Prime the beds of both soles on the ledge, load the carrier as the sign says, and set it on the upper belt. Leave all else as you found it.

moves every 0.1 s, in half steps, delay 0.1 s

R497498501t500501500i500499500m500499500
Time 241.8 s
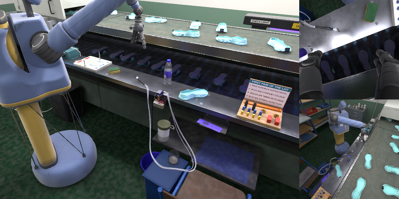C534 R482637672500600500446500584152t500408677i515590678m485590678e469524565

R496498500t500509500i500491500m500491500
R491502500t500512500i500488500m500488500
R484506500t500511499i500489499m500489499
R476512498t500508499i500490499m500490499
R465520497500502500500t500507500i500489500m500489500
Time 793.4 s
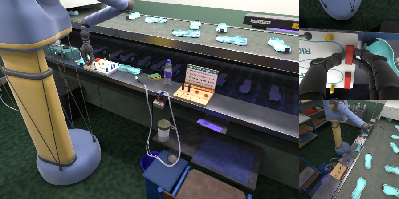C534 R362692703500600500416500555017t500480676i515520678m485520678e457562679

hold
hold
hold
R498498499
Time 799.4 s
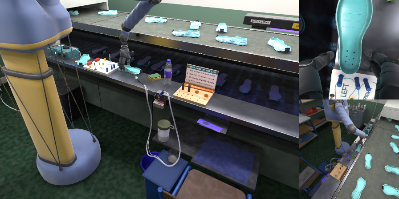C534 R451694681500600500458500409088t500444677i515555678m485555678e509538622

hold
Rt500505500i500496500m500495500
Rt500505500i500495500m500495500
Rt500505500i500495500m500495500
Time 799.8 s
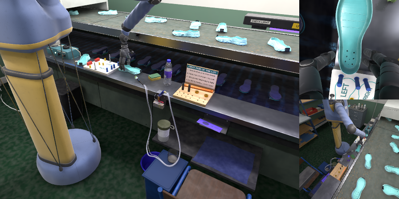C534 R451694681500600500458500409081t500448677i515552678m485550678e509538622

Rt500505500i500495500m500495500
Rt500505500i500495500m500495500
Rt500505500i500495500m500495500
Rt500505500i500495500m500495500
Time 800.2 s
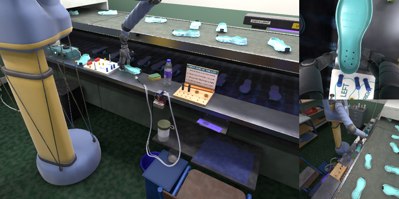C534 R451694681500600500458500409069t500454677i515546678m485545678e509538622

Rt500501500i500495500m500499500
Ri500495500
Rt500502499i500499499m500498499
Rt500506499i500497499m500496499
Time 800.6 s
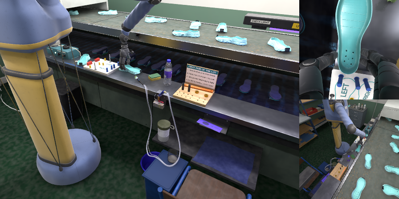C534 R451694681500600500458500409065t500455677i515542679m485544678e509538622

Rt500510498i500495499m500494499
R496490498t500510498i500494499m500493499
R496476498i500493499
R498452499m500492499e509470491
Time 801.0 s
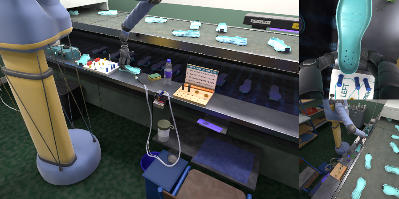C534 R450693681500600500458500409062t500458676i515541678m485543678e509538622

R498424499t500508499
R491396504
R477380508498502499500
R451390523498504499500e497454523
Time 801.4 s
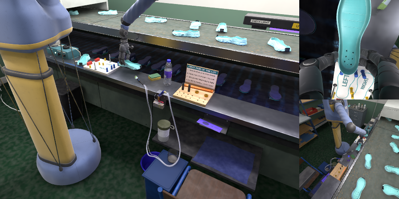C534 R450679682500600501458501409059t500459676i515540678m485541678e511530618

R416422541497506501500e476470569
R391456559497506501500t500508499i500493499m500493499e457490604
R380484562498506499500e442508619
R377498563498508499500e433520620
